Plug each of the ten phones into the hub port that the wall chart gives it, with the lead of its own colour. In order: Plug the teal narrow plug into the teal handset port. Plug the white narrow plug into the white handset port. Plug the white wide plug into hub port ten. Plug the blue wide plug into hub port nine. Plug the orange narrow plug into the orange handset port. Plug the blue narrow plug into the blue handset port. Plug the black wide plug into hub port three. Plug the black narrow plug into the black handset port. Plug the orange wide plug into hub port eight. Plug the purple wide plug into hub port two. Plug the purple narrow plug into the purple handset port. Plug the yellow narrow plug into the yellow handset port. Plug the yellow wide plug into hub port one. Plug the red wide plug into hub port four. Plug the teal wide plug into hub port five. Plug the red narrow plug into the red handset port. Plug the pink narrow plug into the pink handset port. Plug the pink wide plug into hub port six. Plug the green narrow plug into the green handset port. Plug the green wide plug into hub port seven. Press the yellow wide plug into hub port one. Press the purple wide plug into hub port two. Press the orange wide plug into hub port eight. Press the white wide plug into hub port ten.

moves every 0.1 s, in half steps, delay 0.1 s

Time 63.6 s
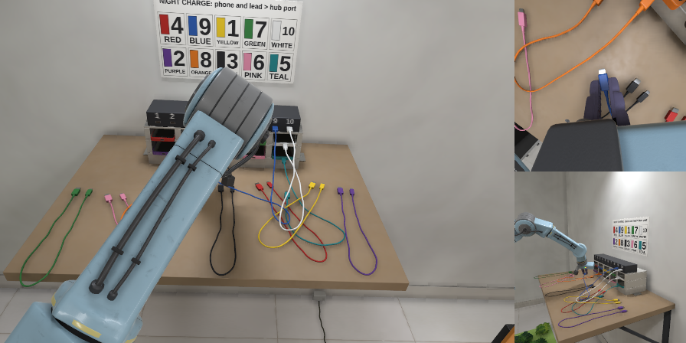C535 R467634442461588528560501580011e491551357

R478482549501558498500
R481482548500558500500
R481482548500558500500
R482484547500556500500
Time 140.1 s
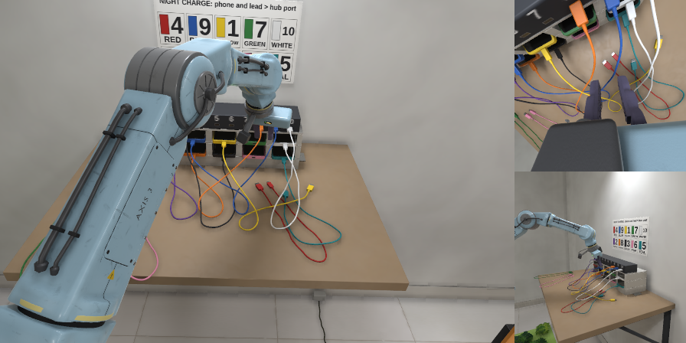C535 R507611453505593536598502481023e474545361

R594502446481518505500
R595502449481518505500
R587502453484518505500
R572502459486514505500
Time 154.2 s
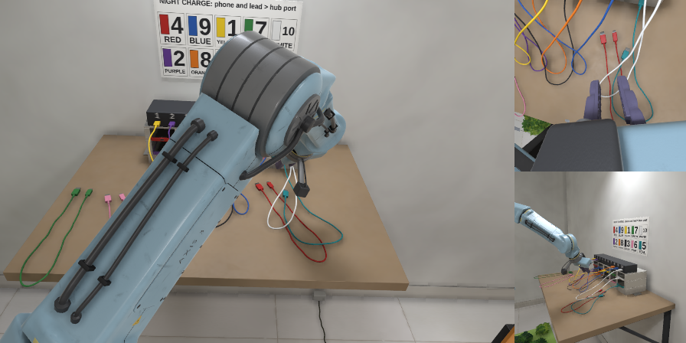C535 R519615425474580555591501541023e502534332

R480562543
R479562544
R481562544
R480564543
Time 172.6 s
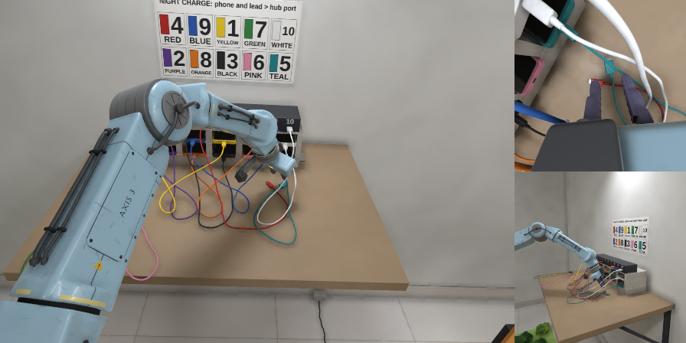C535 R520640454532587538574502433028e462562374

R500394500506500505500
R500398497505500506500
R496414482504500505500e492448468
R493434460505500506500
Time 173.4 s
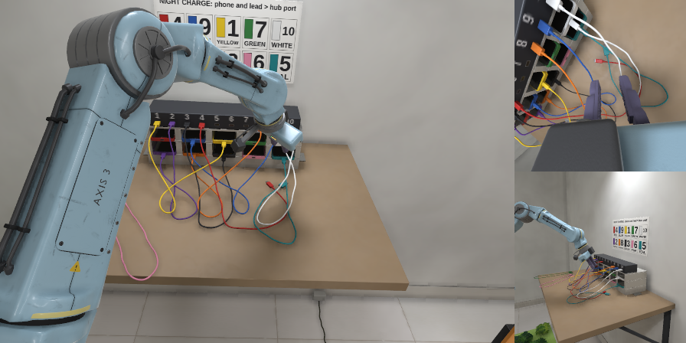C535 R517609438522585548572519434025e462534355

R488508440515502514500
R497526478510502510500
R505548514
R510556533
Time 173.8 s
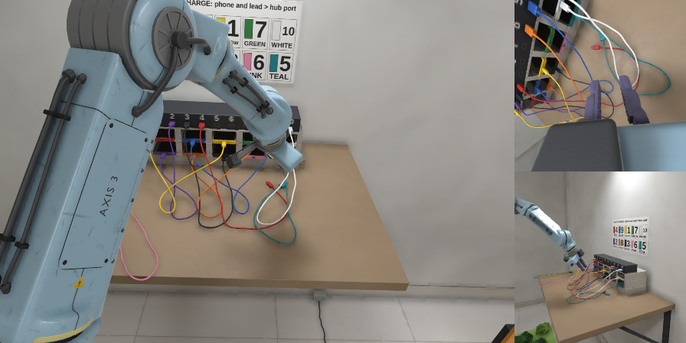C535 R515612428515581556569532435025e470524342

R510560546
R512562547
R513562545
R513562545
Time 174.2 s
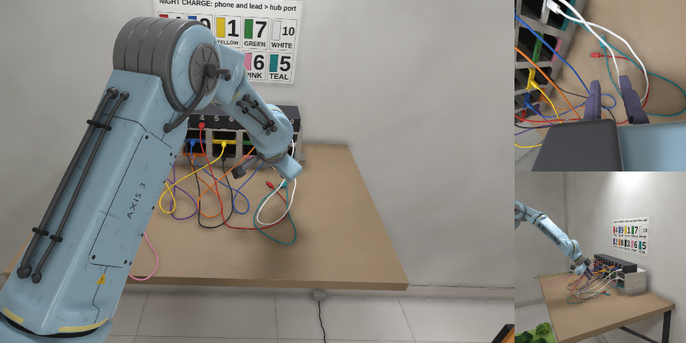C535 R518625437515582556569532435025e476534351

R513560545
R513560545
R510560546
R511560544
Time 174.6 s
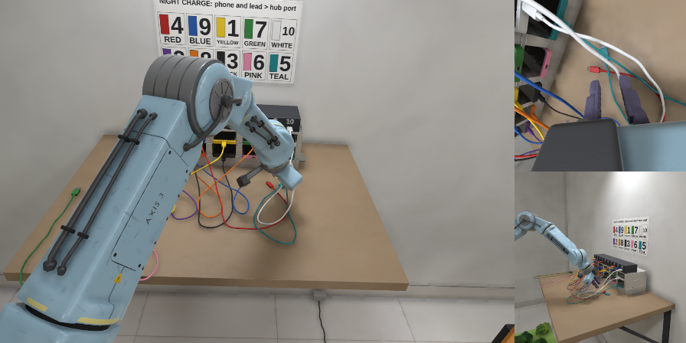C535 R520637446515582556569532435025e480547360

R517542541
R522524537
R518516526
R510520513
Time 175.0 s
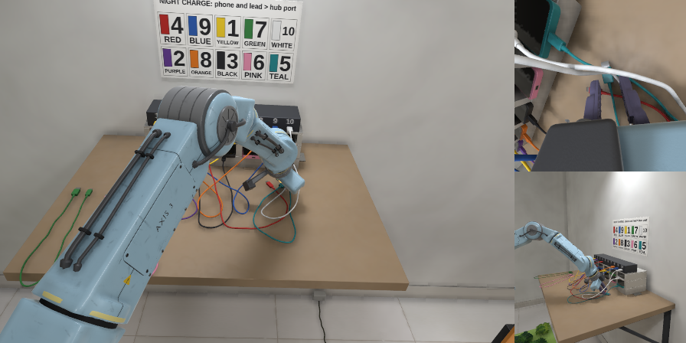C535 R524647456515582556569532435025e481560368

R506516505
R502512501
R500508500
hold
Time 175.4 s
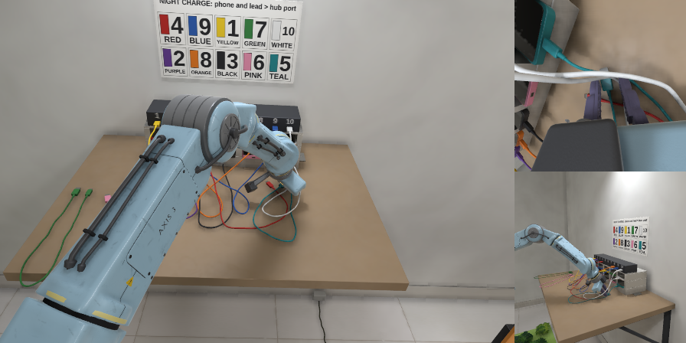C535 R525649457515581556569532435025e482564369

R500508500500498500475
hold
hold
hold
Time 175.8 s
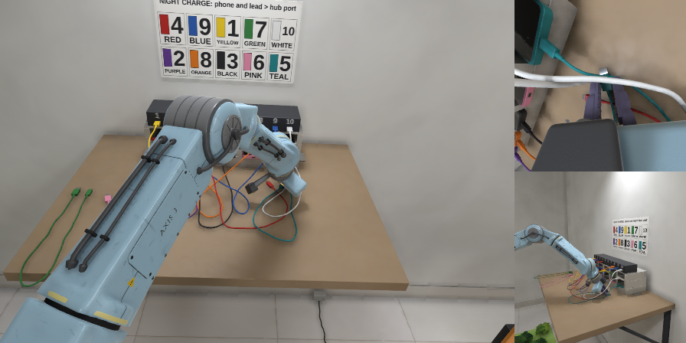C535 R526649456515581556570532436016e483564369

hold
hold
R499502502499500502510
hold
R497504500496500495500
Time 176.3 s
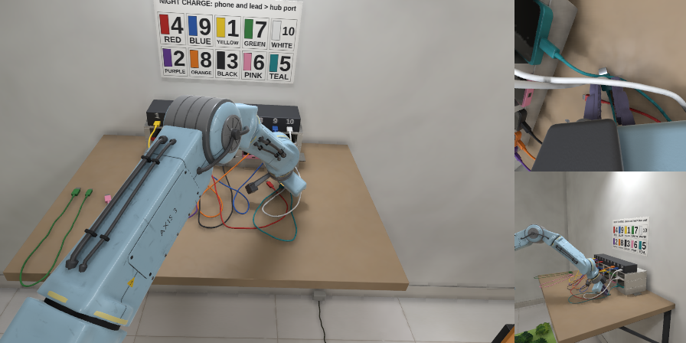C535 R526649456515582556570532436015e483564369

R496506502485500483500
R498508503475500473500
R496508505472500471500
R499506502478500476497
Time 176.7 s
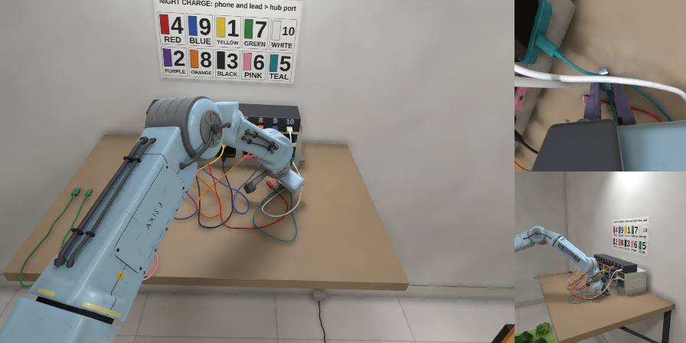C535 R525650457524585548572517433018e473567374

R500504500490502487500
R500502500496502495477
hold
hold
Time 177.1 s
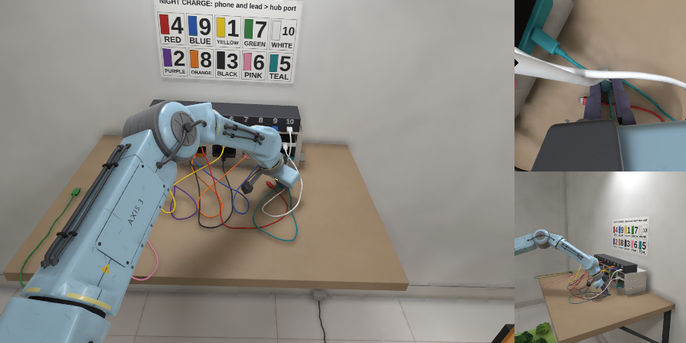C535 R525651457534586539573502432015e464572378

hold
hold
hold
hold
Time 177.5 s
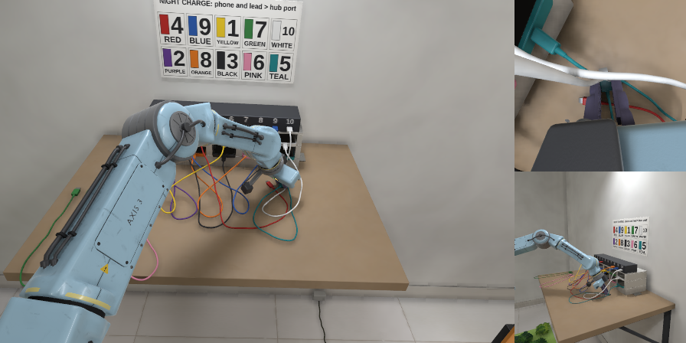C535 R525651457534586538573501432015e464573378

R493494500
R485488496
R477482487500496500500
R470484477500494500500
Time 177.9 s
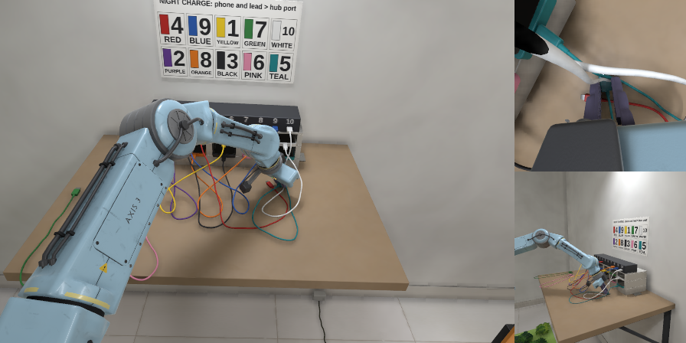C535 R523650457534586538573502432015e463571378

R466490466500490500500e485448481
R462494458500486500500e491442475
R465498453499484502500e506440469
R471500455499484502500e518448471
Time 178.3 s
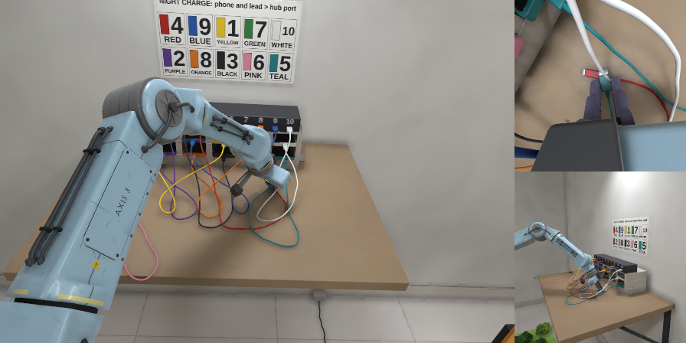C535 R516647450531586541578502438015e460560373

R478504466499486502500
R485502481500492500500
R495500491
hold
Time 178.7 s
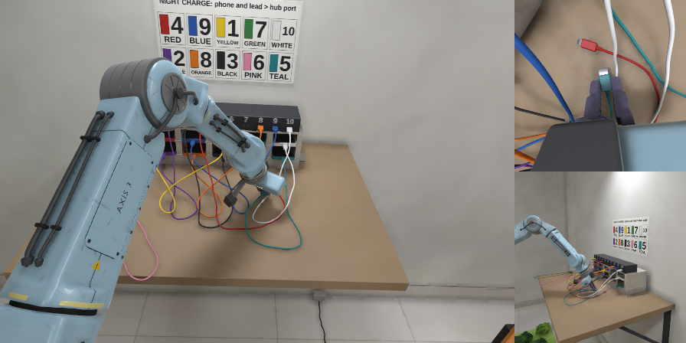C535 R511647442527586544584502445015e463551368

R500500500
hold
hold
hold
R500512500501500498500
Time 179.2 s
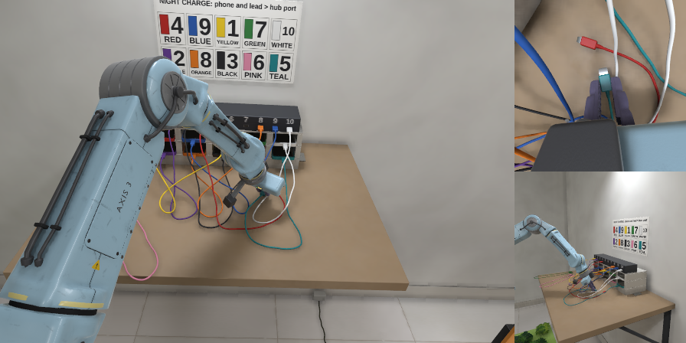C535 R511647442527586544584502445015e463551368

R500522500502500497500
R500522500
R499512502
R492506504
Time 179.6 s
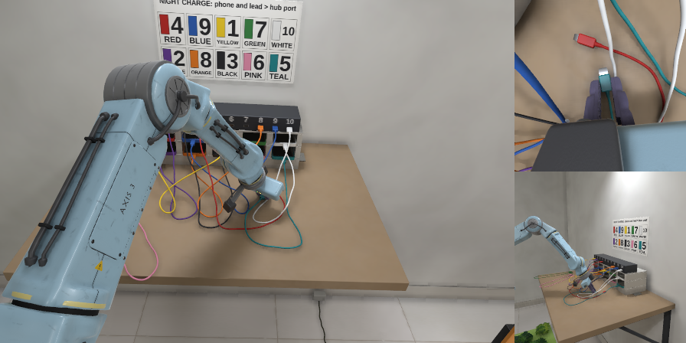C535 R511651442528585545584501445015e464552369

R484504508
R480504513
R481504511500500500509
R490504507
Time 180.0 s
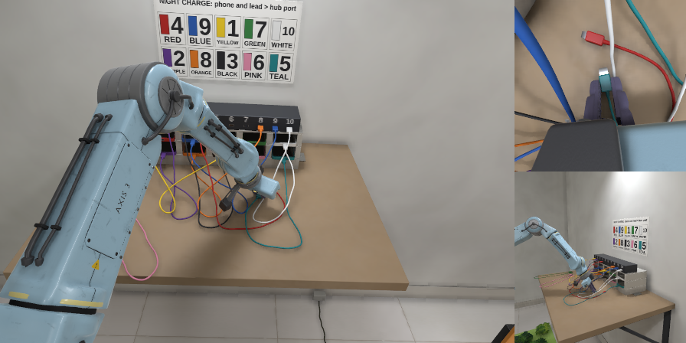C535 R508651444529585545584501445015e461554370

hold
R499504502
R500508500
R500510500
R500510500
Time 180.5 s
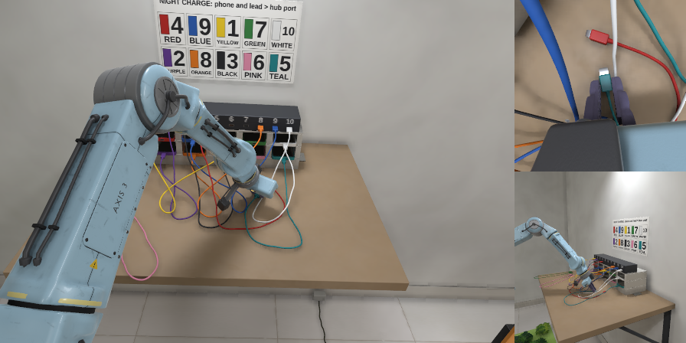C535 R507651445529585545584500445016e460554371

hold
R500510500500500503490
hold
hold
hold
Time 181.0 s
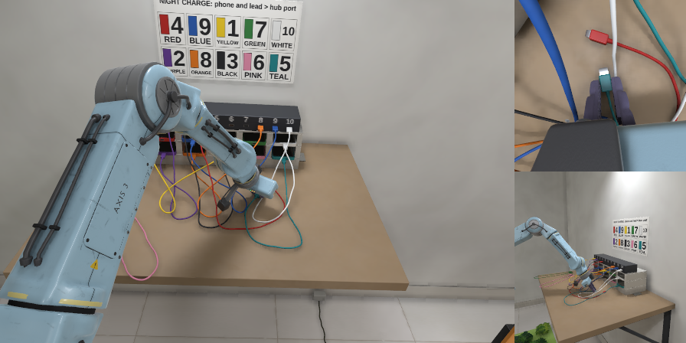C535 R507651444529584545584501445015e460554370

hold
hold
R497496498
R494476495
R490444487499498502500
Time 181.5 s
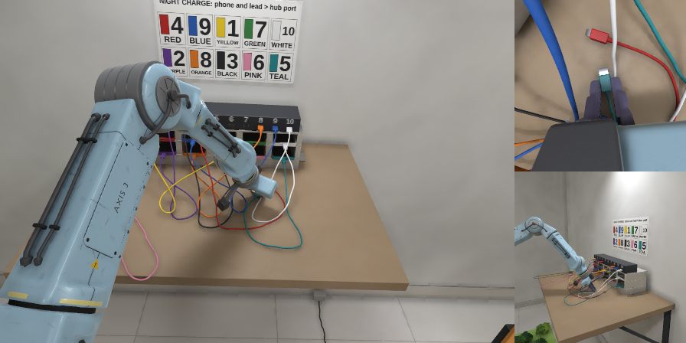C535 R507651444528585545584501445015e460553370

R484420478499494502500
R478412466500490500500
R471414462500486500500
R458414473498476499500
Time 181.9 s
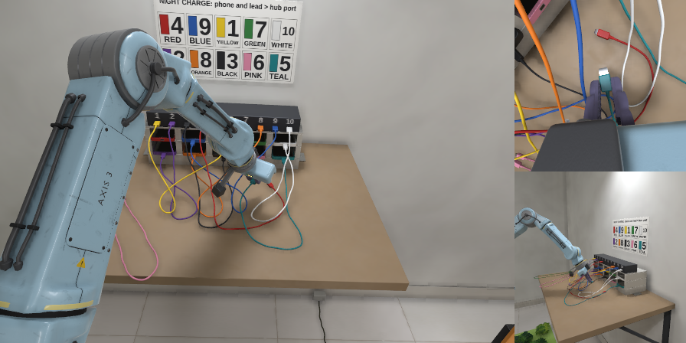C535 R503633438525585547587502450015e458541362

R446418491498468499500
R438426515499462502500
R432434536499456502500
R433450554500458500500
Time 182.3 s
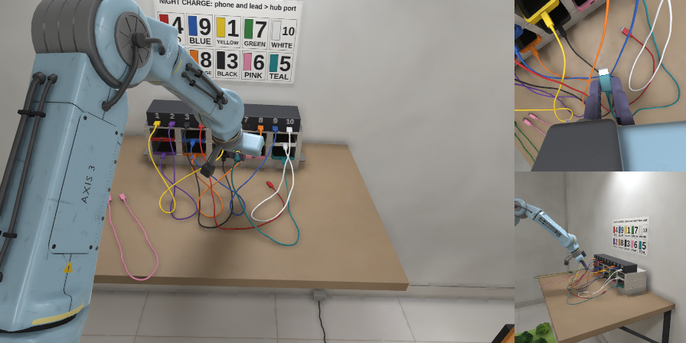C535 R490616438513585551596501474015e457528351

R435468571502466501500
R450492585502478501500
R464508593500486500500
R471518586500492500500
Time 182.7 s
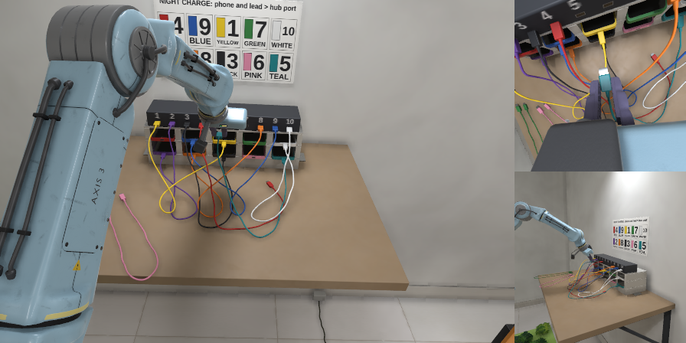C535 R478611455501585553600501496015e457532355

R480522573502496501500
R490520545
R498520526
R500510510501500498500
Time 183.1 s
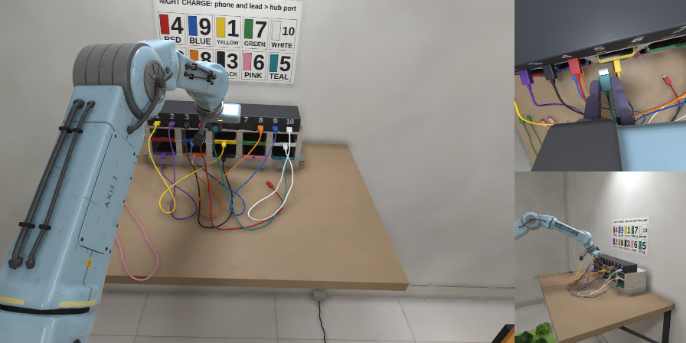C535 R475615468499585553600502499015e456545366

hold
hold
hold
hold
R503500510503500500500
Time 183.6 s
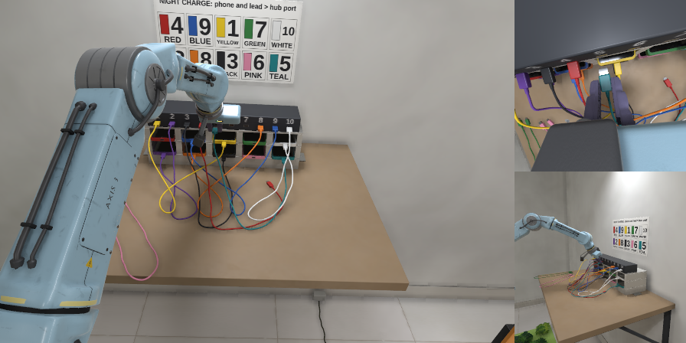C535 R475616469500585553600501499015e456547367

R504500518504500501500
R503500520504500501500
R501500516
R501498516
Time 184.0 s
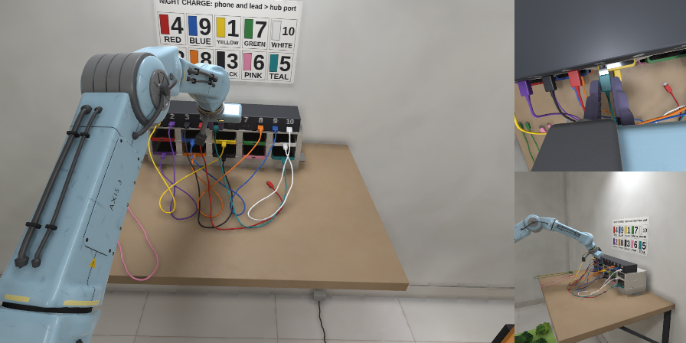C535 R475616472499584555600501499015e457549368

R499502517
R500500520
R499500524
R500500520
